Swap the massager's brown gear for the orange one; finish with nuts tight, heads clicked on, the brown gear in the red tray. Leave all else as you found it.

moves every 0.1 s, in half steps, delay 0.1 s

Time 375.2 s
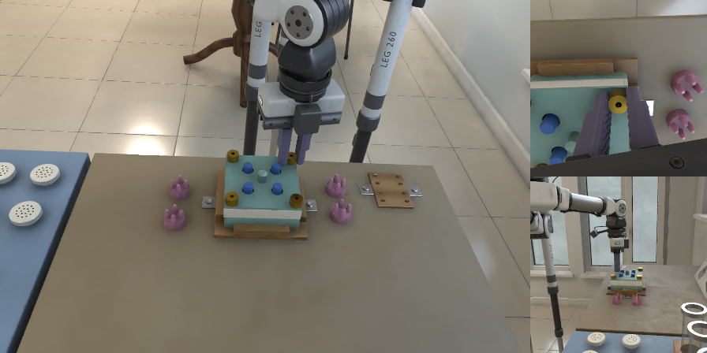C544 R522609372500600500598500522016e455539432

hold
hold
hold
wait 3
R500500500500500500486
hold
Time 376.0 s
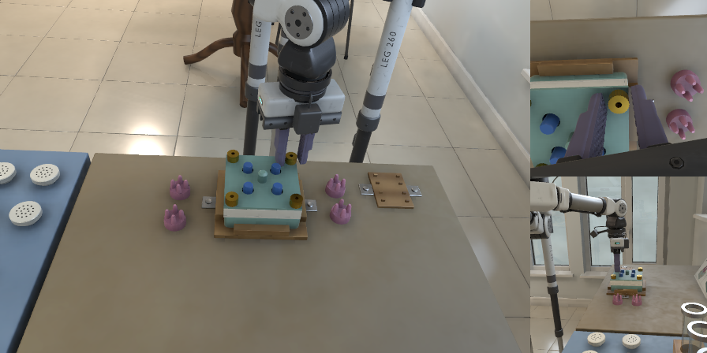C544 R522609372500600500598500522025e455539432

hold
hold
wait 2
R500500500500520500500
R500500500500542500500
R500500500500554500500e501494502
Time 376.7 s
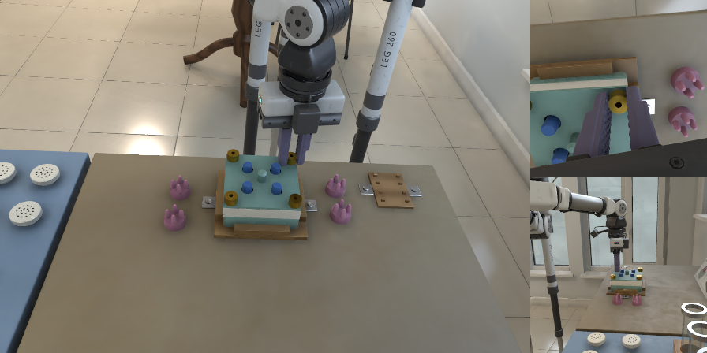C544 R522609372500600500599500514016e455538432

R500500500500490500500e499504498
hold
hold
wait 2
R500500500500498500510
R500500500500498500509
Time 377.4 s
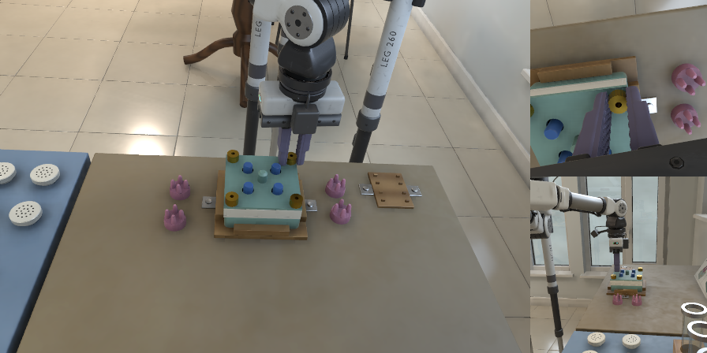C544 R522609372500600500599500513016e455538432

hold
hold
hold
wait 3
R500486500
R504472499500504500519
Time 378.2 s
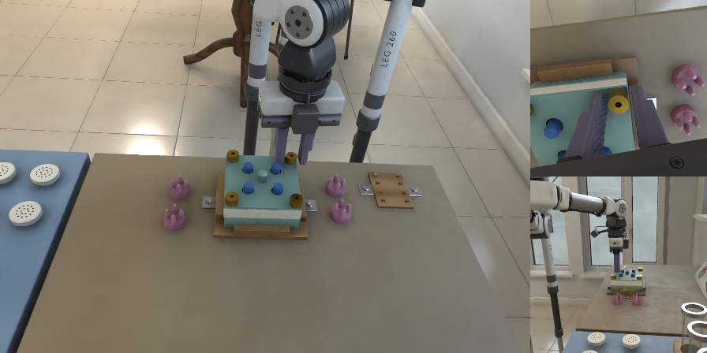C544 R522609372500600500599500514025e455538432

R524464498500520500500e504504483
R547468497500540500500e513504463
R571486494500562500500e521514435
R584506491500576500500e532504423
R573538493502582499500e534498432
